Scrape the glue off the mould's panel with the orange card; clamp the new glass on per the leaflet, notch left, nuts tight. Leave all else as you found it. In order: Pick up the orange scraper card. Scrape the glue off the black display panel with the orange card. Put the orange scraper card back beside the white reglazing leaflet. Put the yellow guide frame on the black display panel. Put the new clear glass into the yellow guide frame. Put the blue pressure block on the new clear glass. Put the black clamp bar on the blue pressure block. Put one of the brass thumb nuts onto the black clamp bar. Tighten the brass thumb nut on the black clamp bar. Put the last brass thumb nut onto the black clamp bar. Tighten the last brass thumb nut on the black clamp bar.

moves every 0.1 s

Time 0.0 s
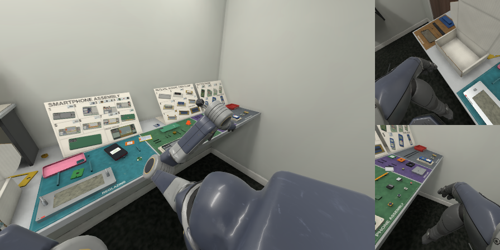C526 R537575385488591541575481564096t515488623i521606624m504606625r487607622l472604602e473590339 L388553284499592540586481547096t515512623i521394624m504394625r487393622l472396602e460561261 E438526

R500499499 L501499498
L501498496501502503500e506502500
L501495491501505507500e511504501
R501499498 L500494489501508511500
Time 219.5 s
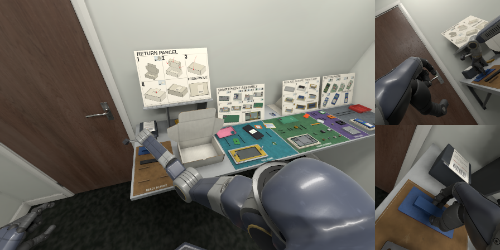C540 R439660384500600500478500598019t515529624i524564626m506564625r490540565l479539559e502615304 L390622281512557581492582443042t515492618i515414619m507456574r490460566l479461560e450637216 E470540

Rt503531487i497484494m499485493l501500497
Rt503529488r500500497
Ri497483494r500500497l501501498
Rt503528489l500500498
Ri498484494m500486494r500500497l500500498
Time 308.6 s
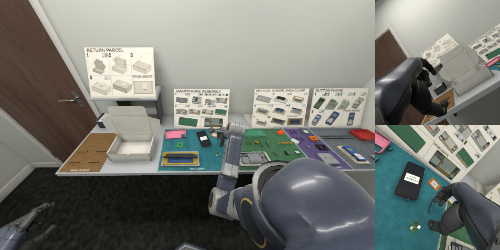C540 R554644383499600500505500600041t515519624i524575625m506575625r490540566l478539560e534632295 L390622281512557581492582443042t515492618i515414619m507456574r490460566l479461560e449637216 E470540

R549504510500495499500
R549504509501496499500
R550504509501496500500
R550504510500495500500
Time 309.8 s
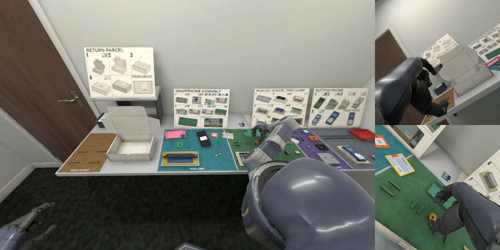C540 R618650397499600499483501598041t515519624i524575625m506575625r490540566l478539560e570605320 L390622281512557581492582443042t515492618i515414619m507456574r490460566l479461560e449637216 E470540

R513500502
R503499500
hold
hold
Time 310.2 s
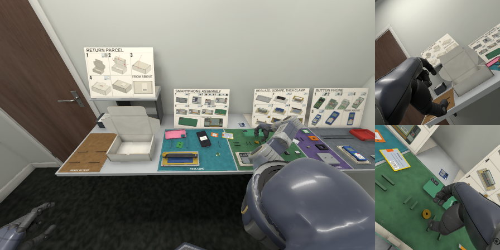C540 R621651398500600500481501598041t515519624i524575625m506575625r490540566l478539560e574601320 L389622281512557581492582443042t515492618i515414619m507456574r490460566l479461560e449637216 E470540

hold
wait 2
R499498498
hold
hold
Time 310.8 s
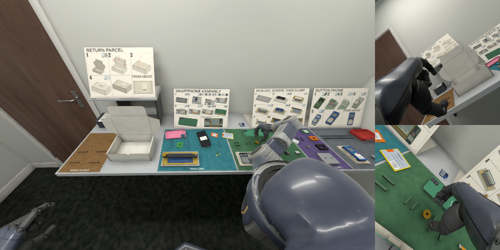C540 R621650397500600500481500598041t515519624i524575625m506575625r490540566l478539560e574601320 L390622281512557581492582443042t515492618i515414619m507456574r490460566l479461560e449637216 E470540

hold
R499510498
R499520498
R499521498
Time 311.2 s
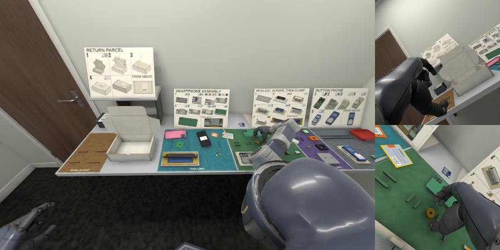C540 R621656397500600499481501598041t515519624i524575625m506575625r490540566l478539560e574602319 L390622281512557581492582443042t515492618i515414619m507456574r490460566l479461560e449637216 E470540

R500515499
R500512499
R500509498501500500500
R499504498
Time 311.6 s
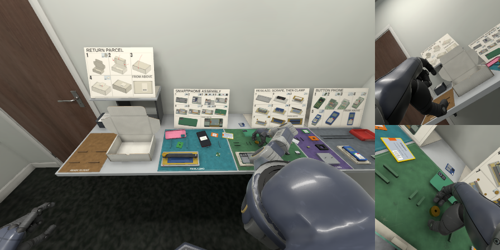C540 R621662397500600500481500598041t515519624i524575625m506575625r490540566l478539560e575602319 L390622281512557581492582443042t515492618i515414619m507456574r490460566l479461560e449637216 E470540

hold
hold
Rt500505500i500496500m500495500
hold
Rt500504500i500496500m500495500
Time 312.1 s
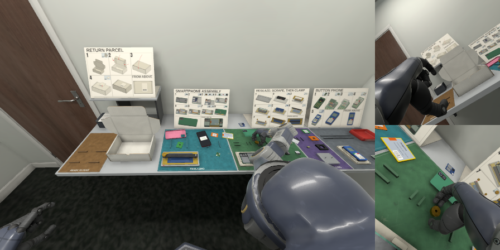C540 R621662397500600500481500598034t515522624i524572625m506571625r490540566l478539560e575602319 L390622281512557581492582443042t515492618i515414619m507456574r490460566l479461560e449637216 E470540

Rt500504500i500496500m500495500
Rt500504500i500496500m500495500
Rt500504500i500496500m500495500
Rt500504500i500496500m500495500
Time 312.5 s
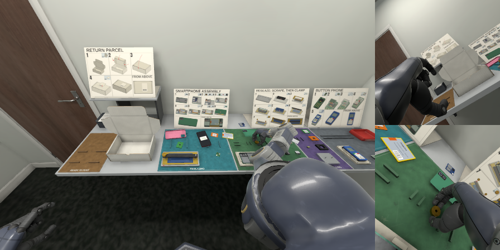C540 R621662397500600500481500598024t515527624i524567625m506565625r490540566l478539560e575602319 L390622281512557581492582443042t515492618i515414619m507456574r490460566l479461560e449637216 E470540

Rt500504500i500496500m500495500
Rt500499500i500496500m500499499
Rt500499500i500496500m500500499
Rt500507499i499499500m500496499
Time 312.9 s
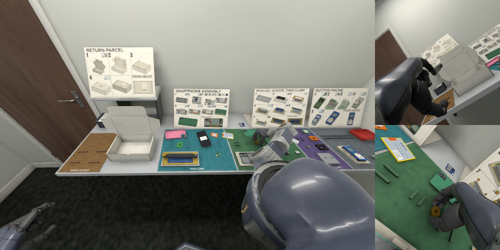C540 R621662397500600500481500598021t515527625i524563625m506563625r490540566l478539560e575602319 L390622281512557581492582443042t515492618i515414619m507456574r490460566l479461560e449637216 E470540

Rt502518495i499495498m500491497r500500498l501501498
Rt502523493i498493497m499489496r500500497
Rt502520493i499491497l501500497
Rm499489496r500500497l500500498
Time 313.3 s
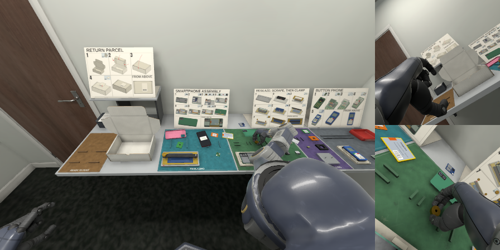C540 R621662397500600500481500598017t516531624i524563625m506562625r490540563l479540557e575602319 L390622281512557581492582443042t515492618i515414619m507456574r490460566l479461560e449637216 E470540

Rt501519494r500500497l500500498
Rm500489495r500500497l500500498
hold
Ri498491497r500500497l500501498
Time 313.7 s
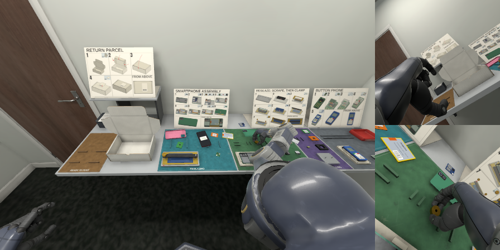C540 R621662397500600500481500598016t516531624i524563625m505561625r491540560l479540555e575602319 L390622281512557581492582443042t515492618i515414619m507456574r490460566l479461560e449637216 E470540

R500497499
R500493499r499501498l500501498
R500487499
R499483498
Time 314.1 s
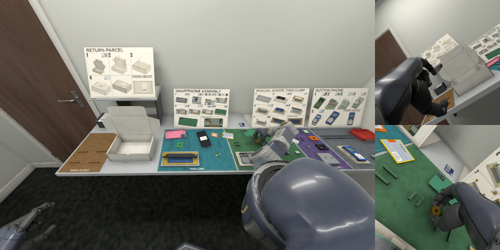C540 R621659397500600500482500598016t516531624i524562625m505561625r490541558l478541553e574602319 L390622281512557581492582443042t515492618i515414619m507456574r490460566l479461560e449637216 E470540

R499478498t500519494r500501499l500501498
R499474499
R500477499
R500488499t499519494r500501499
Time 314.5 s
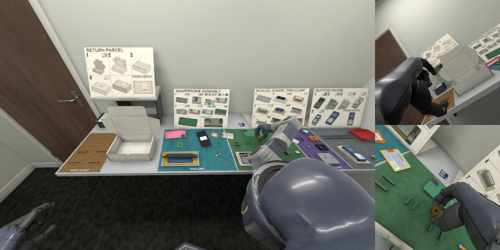C540 R621650397500600500481500598016t516531624i524562625m505561625r490542557l478542551e573602320 L390622281512557581492582443042t515492618i515414619m507456574r490460566l479461560e449637216 E470540

hold
hold
hold
R485498494500497500500
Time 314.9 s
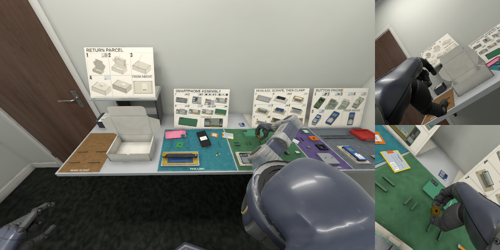C540 R621649397500600500481500598016t515530624i524562625m505561625r490542556l478542551e573602320 L390622281512557581492582443042t515492618i515414619m507456574r490460566l479461560e449637216 E470540

R470496489500493500500
R459496486500490500500t501520493i498491497m501488495r500501500
R454496485500489500500t501523492i498490497m500487494e470524494
R451497484500488500500t502526490i498488496m500486493
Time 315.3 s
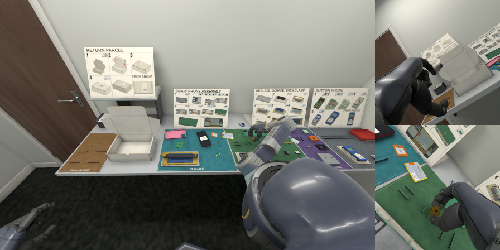C540 R605648392500600500469500595016t515530624i524562625m506561625r490543556l478542551e562612317 L390622281512557581492582443042t515492618i515414619m507456574r490460566l479461560e449637216 E470540

R451496484500488501500t502527490m499485493
R451496485499489501500
R451496485499489501500
R451496484500489500500
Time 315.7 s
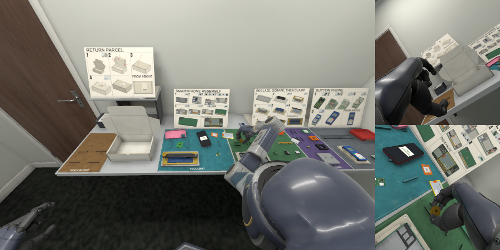C540 R584646386500600500453500588015t515531624i524562625m505561625r490543556l478542551e551621312 L390622281512557581492582443042t515492618i515414619m507456574r490460566l479461560e449637216 E470540

R451496484500489500500
R452496484499489501500
R452496484499489501500
R452496485500489501500
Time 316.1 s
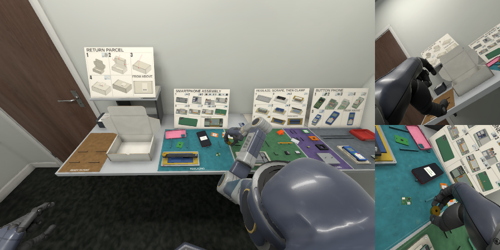C540 R563645380500600500439500580015t515531624i524562625m505561625r490543556l478542551e543627305 L390622281512557581492582443042t515492618i515414619m507456574r490460566l479461560e449637216 E470540

R452496485500489501500
R452496484500489500500t501523491i497489496m500486493
R452496484500489500500t501519493i498491497m501488494
R452496485500489501500t500518494m501488495
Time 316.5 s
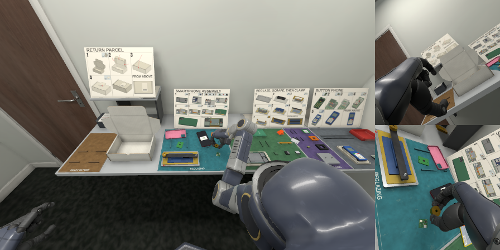C540 R541643373501600500427500568016t515530624i524562625m505561625r490543556l478542551e537630298 L390622281512557581492582443042t515492618i515414619m507456574r490460566l479461560e449637216 E470540

R453496485500489501500i498492497m500489495
R453496485499488500500
R454497485499488500500i498492498
R463497488500491501500t501519494m500489495
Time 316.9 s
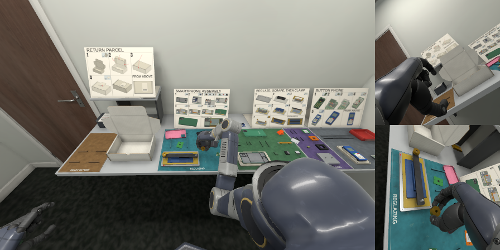C540 R521642367501600500416501554017t514530624i523562625m505561625r490543556l478542551e534632294 L390622281512557581492582443042t515492618i515414619m507456574r490460566l479461560e449637216 E470540

R474497491500494501500
R486498494500496501500
hold
R501500499500500500500
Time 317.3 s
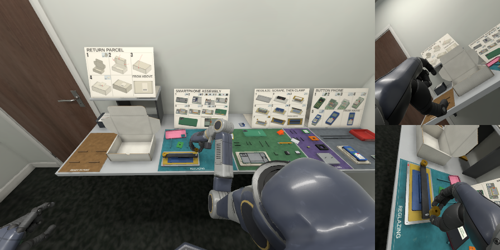C540 R513641365500600500413500549017t514530624i523562625m506561625r490543556l478542551e533632292 L390622281512557581492582443042t515492618i515414619m507456574r490460566l479461560e450637216 E470540

hold
hold
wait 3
R501499500
hold
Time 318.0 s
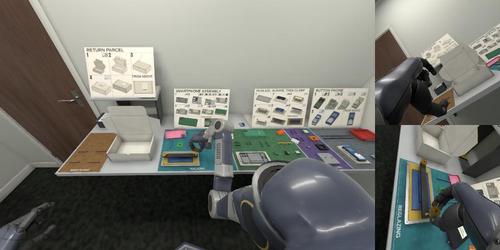C540 R513641365500600500413500549017t514530624i523562625m506561625r490543556l478542551e533632293 L390622281512557581492582443042t515492618i515414619m507456574r490460566l479461560e450637216 E470540

hold
hold
R500506499
R500512498
R500513498
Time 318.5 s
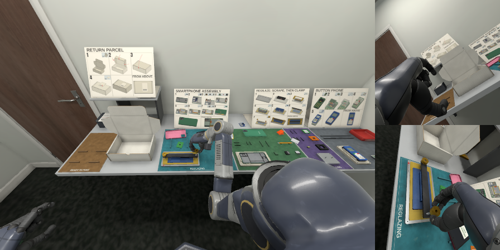C540 R513644365500600500413500549017t514530624i523562625m506561625r490543556l478542551e533633291 L390622281512557581492582443042t515492618i515414619m507456574r490460566l479461560e450637216 E470540

R500510499
R500506499
hold
hold
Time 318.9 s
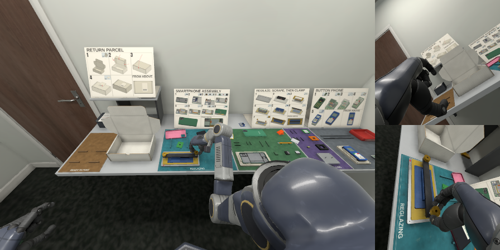C540 R513647365500600500413500549017t514530624i523562625m506561625r490543556l478542551e533633289 L390622281512557581492582443042t515492618i515414619m507456574r490460566l479461560e450637216 E470540

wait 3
R501500500
R500501500
hold
R500501499
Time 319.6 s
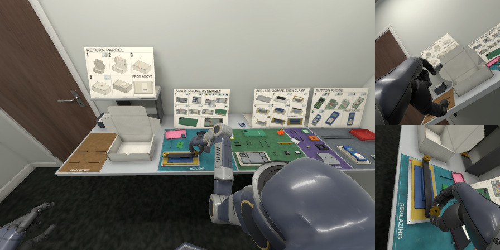C540 R513648365500600500413500549017t514530624i523562625m506561625r490543556l478542551e533633289 L390622281512557581492582443042t515492618i515414619m507456574r490460566l479461560e450637216 E470540

hold
R500500498
hold
R501500499
hold
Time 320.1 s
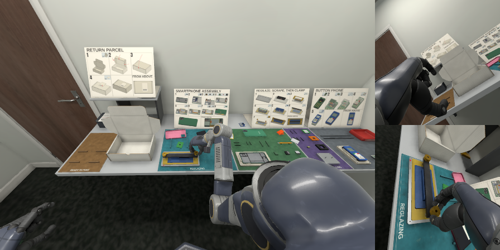C540 R513648365500600500413500549017t514530624i523562625m506561625r490543556l478542551e533634289 L390622281512557581492582443042t515492618i515414619m507456574r490460566l479461560e450637216 E470540

R502500500
R501500500
hold
R500500499
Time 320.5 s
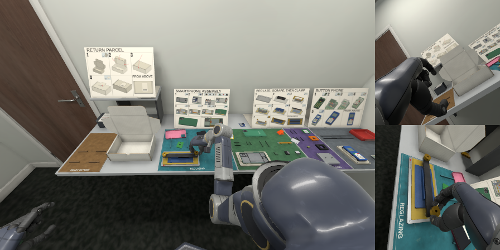C540 R513648365500600500413500549017t514530624i523562625m506561625r490543556l478542551e533634289 L390622281512557581492582443042t515492618i515414619m507456574r490460566l479461560e450637216 E470540

hold
R500501499
R500502499
R500502499
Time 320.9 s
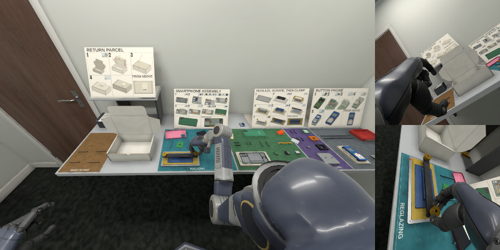C540 R513649365500600500413500549017t514530624i523562625m506561625r490543556l478542551e533634289 L390622281512557581492582443042t515492618i515414619m507456574r490460566l479461560e450637216 E470540

R501502499
hold
hold
hold
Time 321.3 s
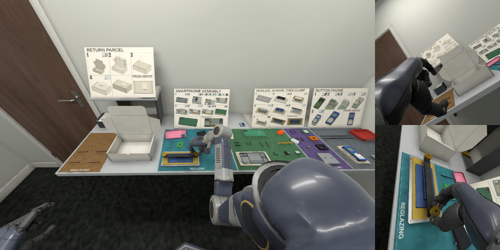C540 R513650365500600500413500549017t515530624i523562625m506561625r490543556l478542551e534634288 L390622281512557581492582443042t515492618i515414619m507456574r490460566l479461560e450637216 E470540

R501499499500520500500
R501499499500539500500
R501499499501545500500
R500499499500546500500t502522493i498490496m500487494
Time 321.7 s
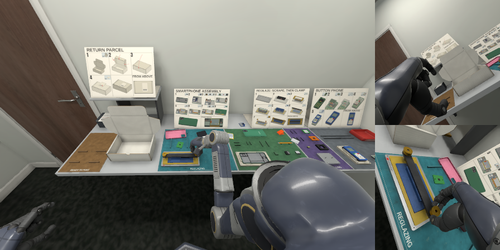C540 R513650365500600500444500583017t514530624i523562625m506561625r490543556l478542551e534636278 L390622281512557581492582443042t515492618i515414619m507456574r490460566l479461560e450637216 E470540

R501499500500546500500t502524491i498488495m500486493
R501500500500546500500t503527490i498487495m499485492
R500499499500546499500m499485493
R501499499500547499500
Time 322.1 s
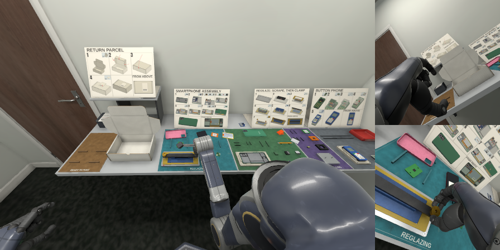C540 R513650365500600500510500600016t514530624i524562625m506561625r490543556l478542551e534637275 L390622281512557581492582443042t515492618i515414619m507456574r490460566l479461560e450637216 E470540

R501499500500547500500
R501499499500546500500
R501499499500546500500
R501499499500543500500
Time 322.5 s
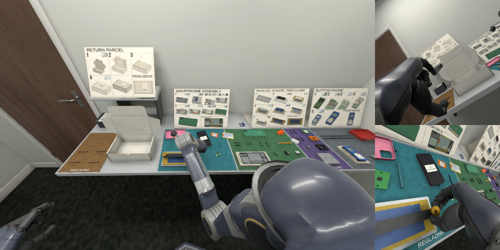C540 R513650365500600500572500570016t514530624i524562625m507561625r490543556l478542551e525634283 L390622281512557581492582443042t515492618i515414619m507456574r490460566l479461560e450637216 E470540

R501499499500527500500
hold
R501499499500501500500
hold
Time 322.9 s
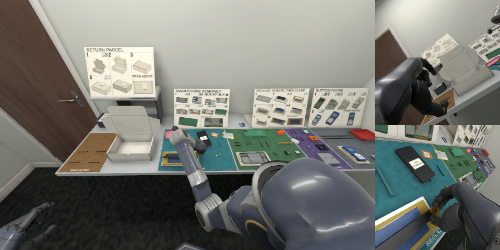C540 R513650365500600500586500551016t514530624i524562625m507561625r490543556l478542551e521632287 L390622281512557581492582443042t515492618i515414619m507456574r490460566l479461560e450637216 E470540

Rt503521493i498491497m499489495
Rt501507498i499497499m500496498
Rt500499500i500501500m500501500
Rt500498500i500502500m500502500
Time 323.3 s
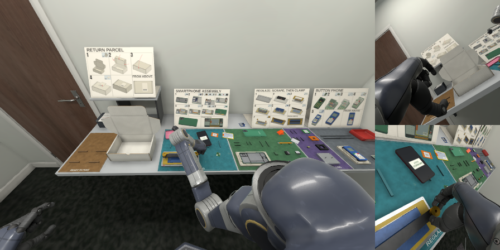C540 R514650365500600500586500551020t514528624i524563625m507562625r490543556l478542551e521632287 L390622281512557581492582443042t515492618i515414619m507456574r490460566l479461560e450637216 E470540

Rt500497500i500503500m500503500
Rt500496500i500504500m500504500
Rt500490500i500512500m500513500r500498503l500498504
Rt500488500i500513500m500514500r500499503l500499503
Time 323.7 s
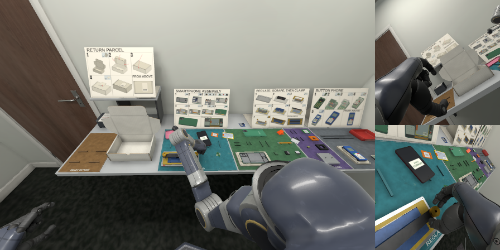C540 R514650365500600500586500551037t514520625i524573625m507572625r490542558l478541553e521632287 L390622281512557581492582443042t515492618i515414619m507456574r490460566l479461560e450637216 E470540

Rt501491500r500498506l501498506
Rr500500504l501500503
Rr500500504l500500503
Rr500500502l500500502
Rr500500502
